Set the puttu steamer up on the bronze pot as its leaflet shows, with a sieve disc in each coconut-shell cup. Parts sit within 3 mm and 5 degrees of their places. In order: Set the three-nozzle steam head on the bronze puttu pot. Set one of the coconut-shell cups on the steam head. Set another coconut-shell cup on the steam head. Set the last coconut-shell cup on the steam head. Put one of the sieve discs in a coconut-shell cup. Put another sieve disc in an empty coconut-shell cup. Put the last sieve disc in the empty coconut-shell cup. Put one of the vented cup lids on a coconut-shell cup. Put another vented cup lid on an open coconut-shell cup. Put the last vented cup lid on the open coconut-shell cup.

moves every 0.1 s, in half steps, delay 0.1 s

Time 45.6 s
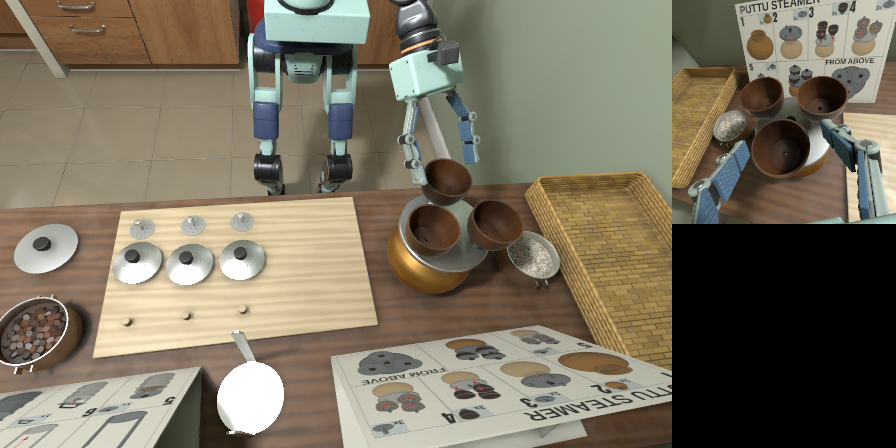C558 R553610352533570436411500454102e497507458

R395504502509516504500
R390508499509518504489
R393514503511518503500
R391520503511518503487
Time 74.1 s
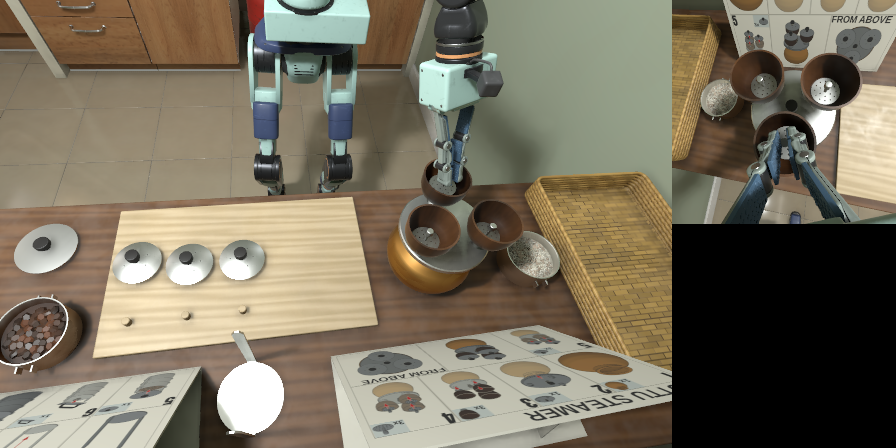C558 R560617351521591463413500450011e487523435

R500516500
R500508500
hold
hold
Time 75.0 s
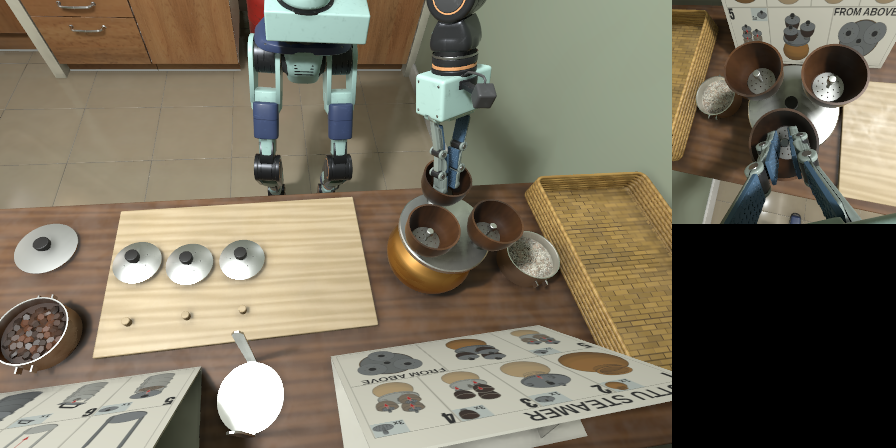C558 R560620351521591463413500450020e488524435

hold
hold
R500484500
R498466501
R487454499
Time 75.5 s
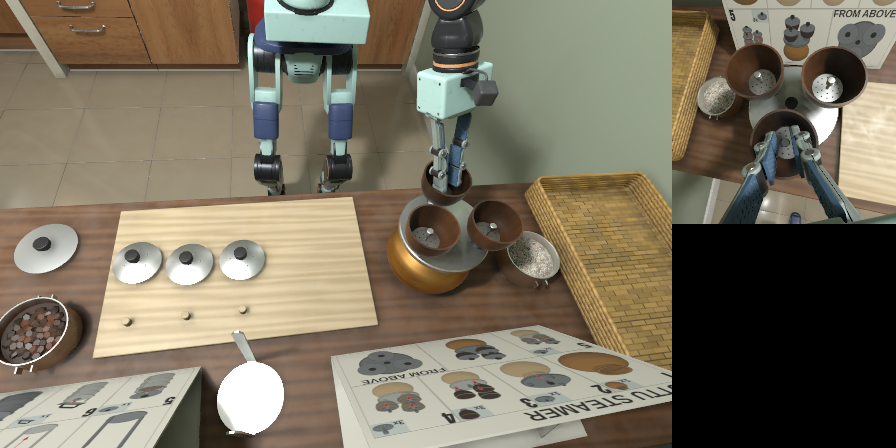C558 R560616351521591463413500450020e487523436

R470454496498502499500
R442470491495504497500
R416490490493506496500e458474536
R401502488490506494500
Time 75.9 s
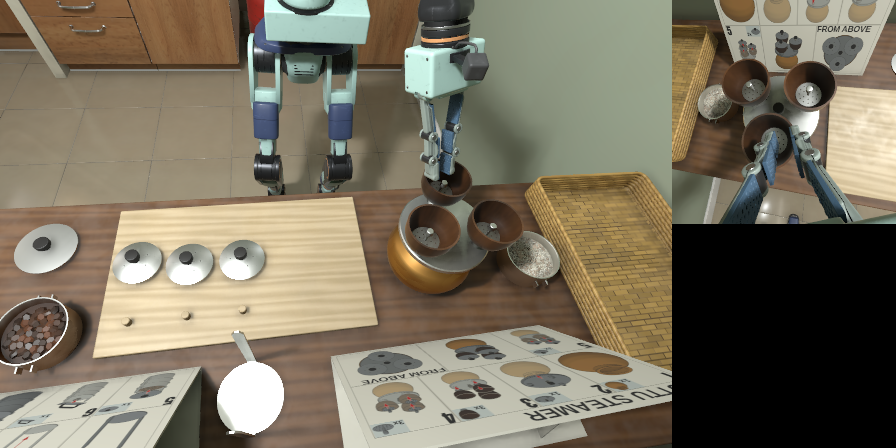C558 R548610349521589459412499453020e480518442

R399506489490506494505
R399512489491506496500
R401518488491506496508
R403526487491506496500
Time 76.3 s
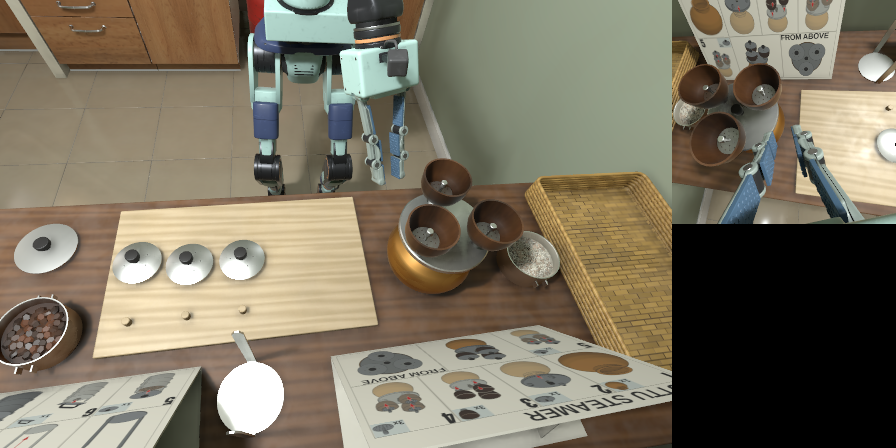C558 R526612347522585452410499457028e470515449

R406534489491506496504
R408540488491506496500
R409544488491506496500
R412548489493506496500
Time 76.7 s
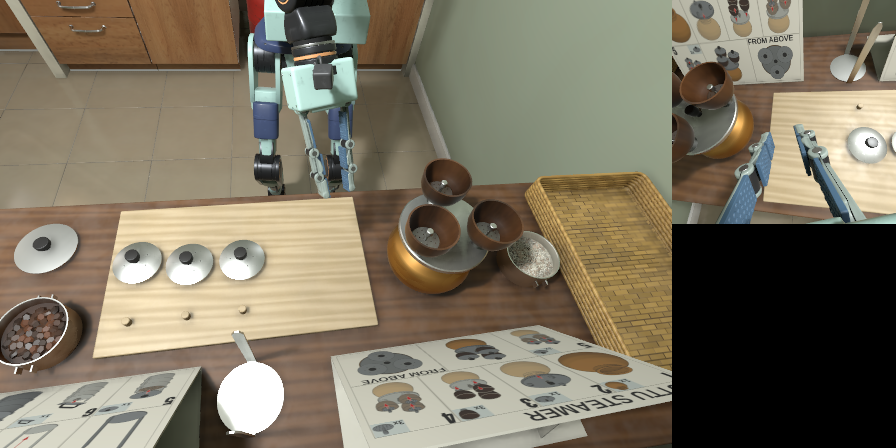C558 R506620344523580445408499461032e460518451

R410550490491506496504
R411550492491506496500
R412548491491506498503
R410550490491508498500
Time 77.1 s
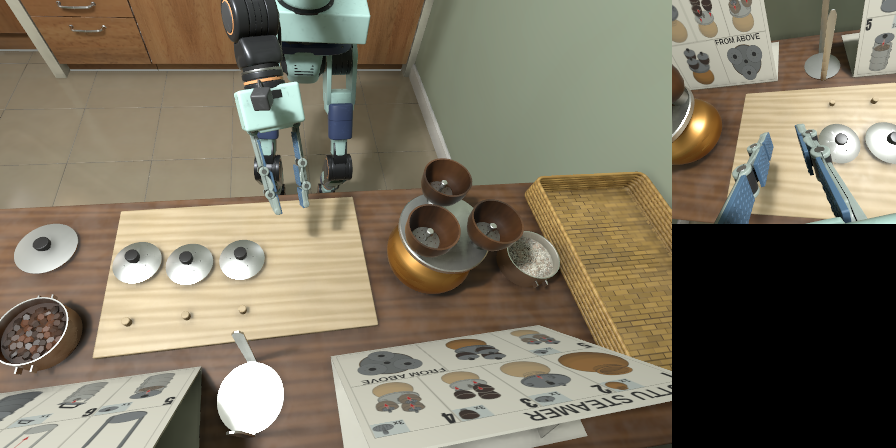C558 R486631342523576438406500465039e450523450

R414548489491508496500
R423544490491506496500
R434536493491504498507
R453526496494504500500
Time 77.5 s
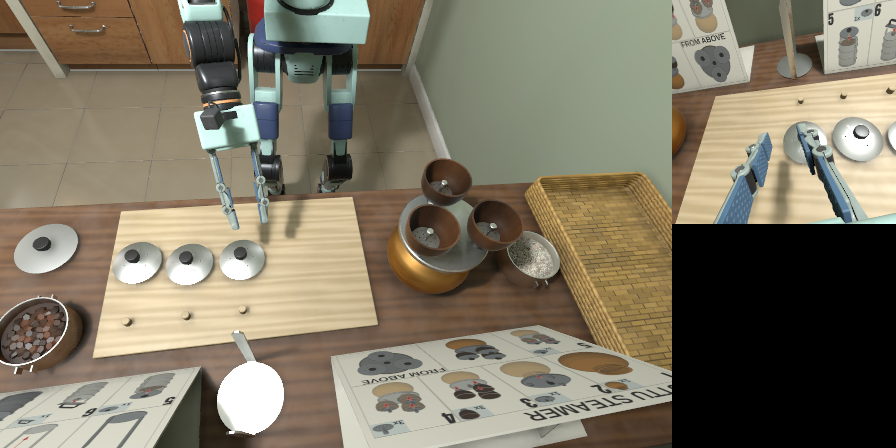C558 R470641340522571433405500469045e442531449

R468516496
R487508497
hold
R500498500
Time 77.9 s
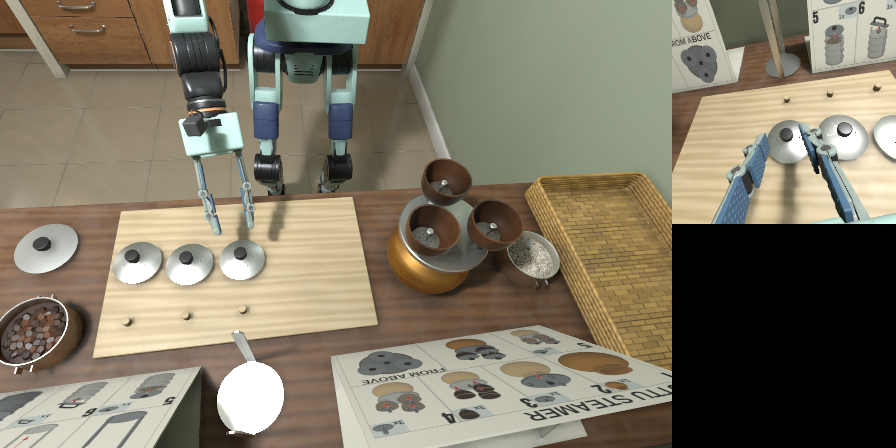C558 R466643339521570432405500470046e440533449

hold
R500500500499500498500
hold
hold
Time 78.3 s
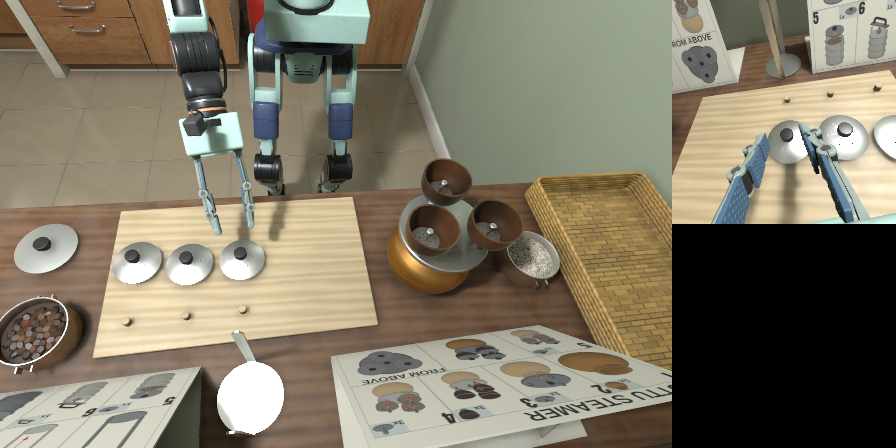C558 R466643339521570431404500470046e439533449

R502510491
R504524484
R506538478
R508542475e520524459
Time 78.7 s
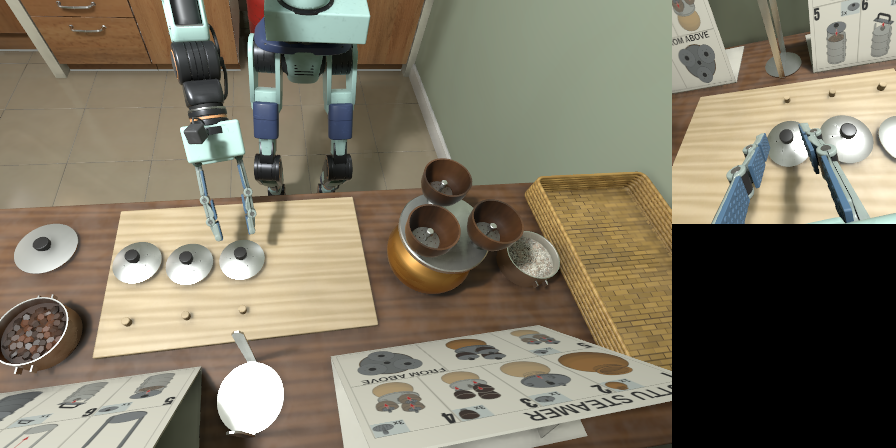C558 R466648336522570431405500470046e440537445

R507538479e517522464
R504532484e515518471
R503526489e513516478
R502522493e510512483
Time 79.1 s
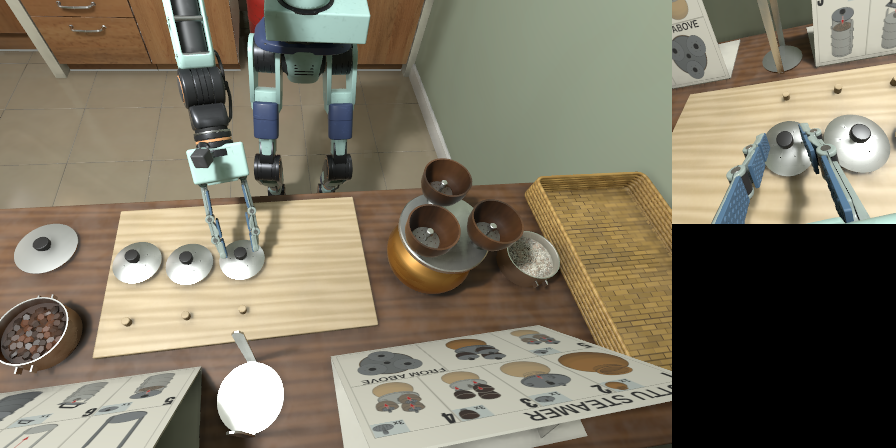C558 R468655332522569431405500470046e442541439

R501514498e506506490
Re503502495
Re502500499
R500500500499500502465e502498499
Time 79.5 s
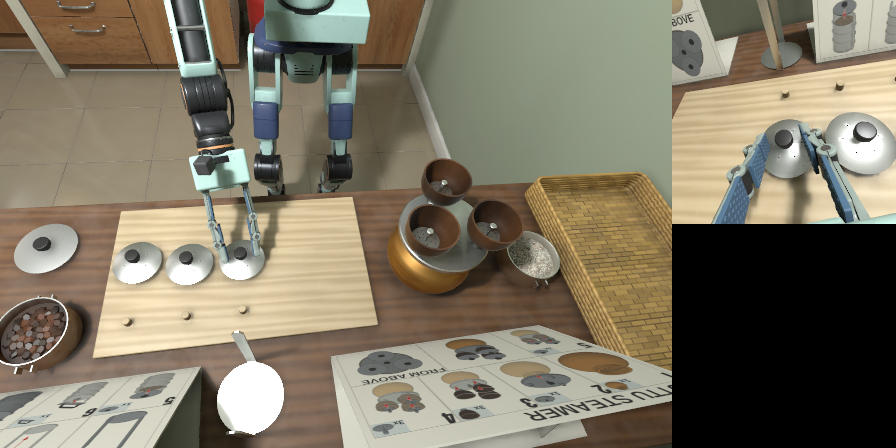C558 R468657332521569431405500470046e443542437

R500500500e502500499
R500500500500500500500
hold
hold
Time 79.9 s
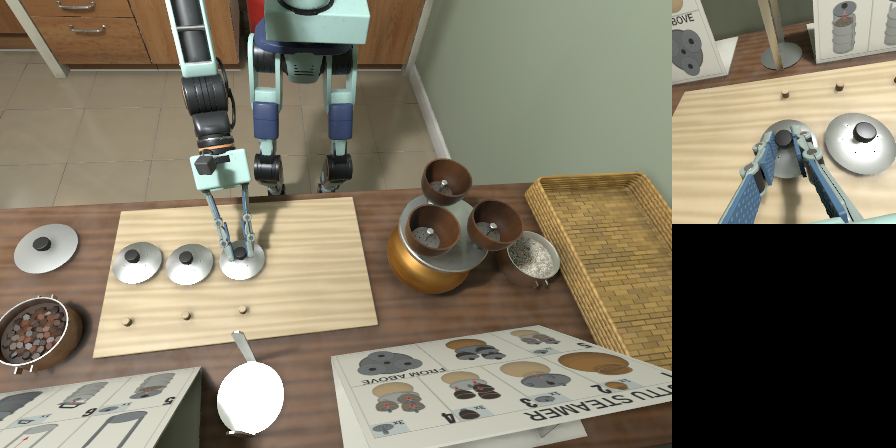C558 R468657332521569431405499470023e443542437

hold
hold
hold
R500482500
R502462499
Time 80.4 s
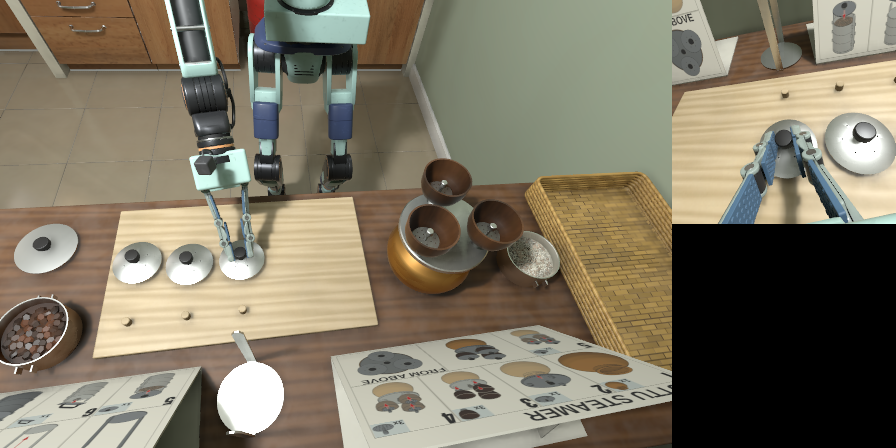C558 R468656332521569431404499470022e443542438

R508444500
R522436498
R543430496500498500500
R563430495500496500500
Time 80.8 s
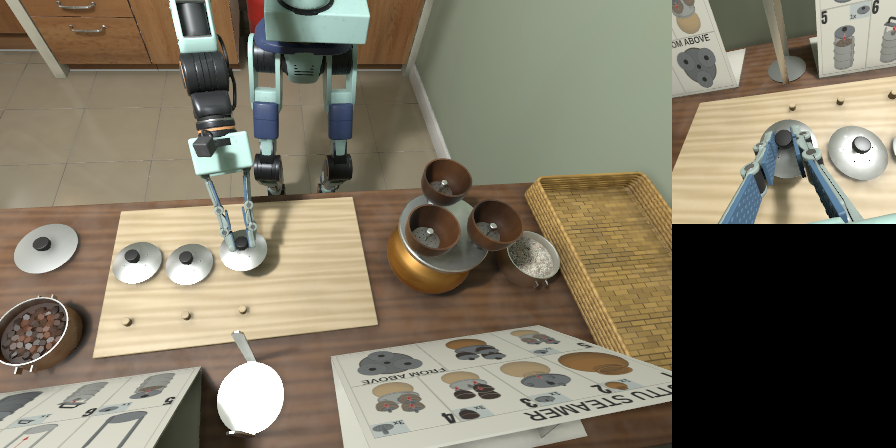C558 R473642332521569431405499470022e445534443

R574430496
R576432496500496500500
R575428494
R571432495499496498500
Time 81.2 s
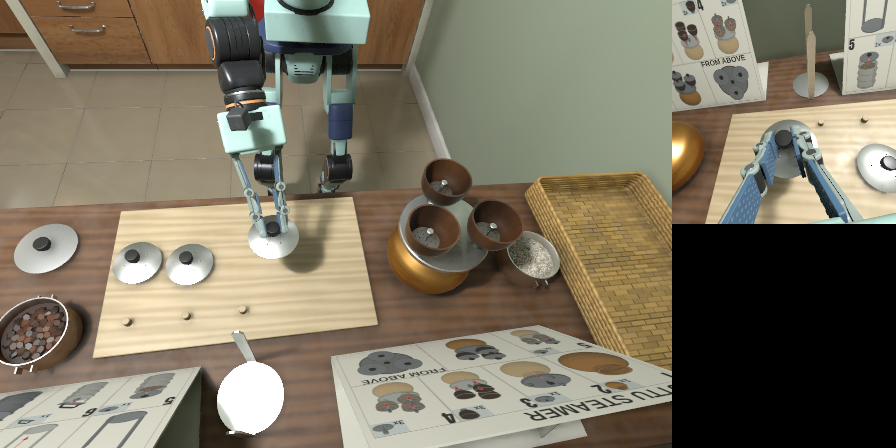C558 R489627331523569432405499468022e455524445

R575430494
R573432494500496500500
R578432495500496500500
R578436495500496500500
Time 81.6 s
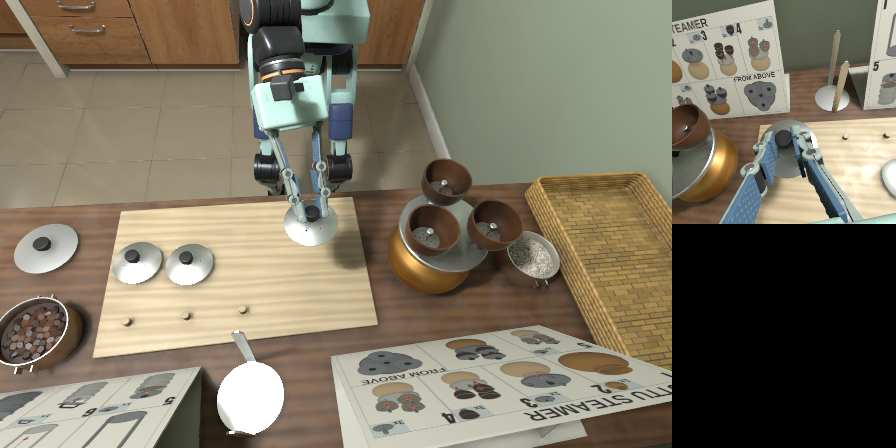C558 R505612330525569432406499465022e462519448

R583444493500496500500e546480500
R592454493499496498500
R596468494499496498500
R593480493498496501500
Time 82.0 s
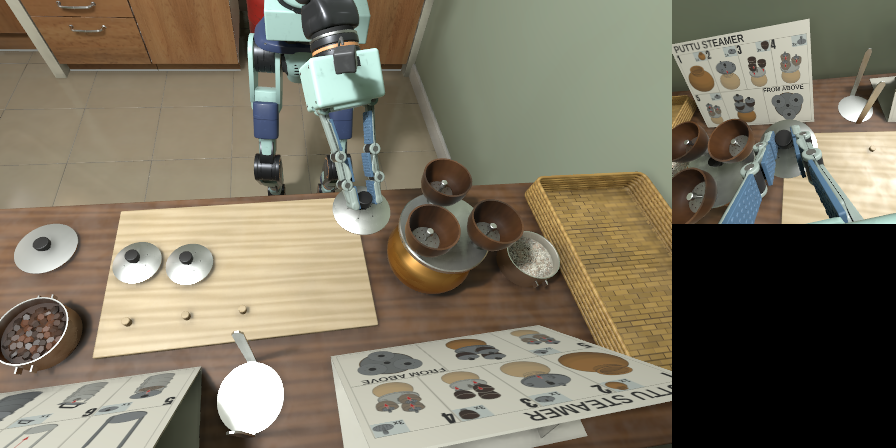C558 R524602328527569433407500462022e472516447

R590488494
R576496496500498500500
R553498498
R534500497
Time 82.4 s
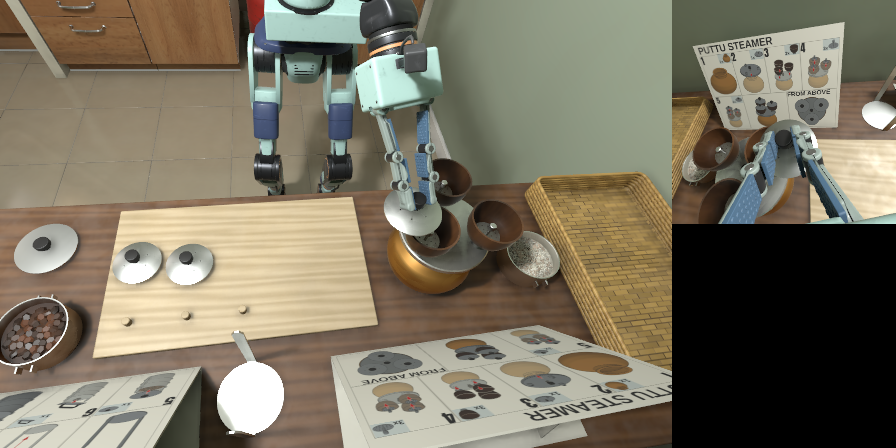C558 R540601327528570434408500461022e482516444

R518500499
hold
hold
hold
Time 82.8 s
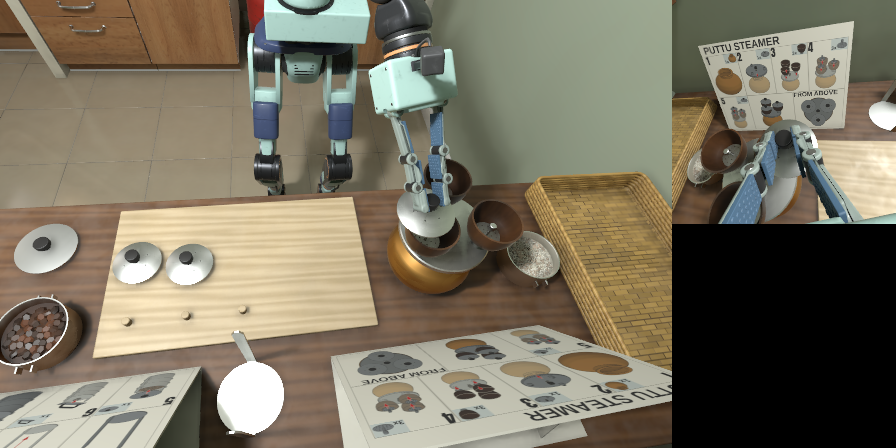C558 R543601327528569434408500461022e484516444

R514512498500498500500
R529524498
R531532498
R525532499
